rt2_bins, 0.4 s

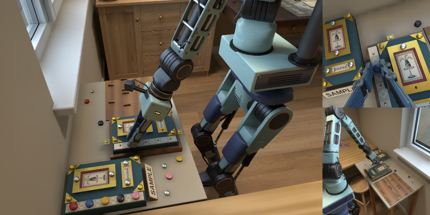R 488 201 65, 46 -1 -89, -3 -100 0, 19. Base. Camera 509 729 632, -16 -75 -65, -98 20 0

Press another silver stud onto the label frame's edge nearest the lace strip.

0 127 128 132 129 129 128 192 128 128 128
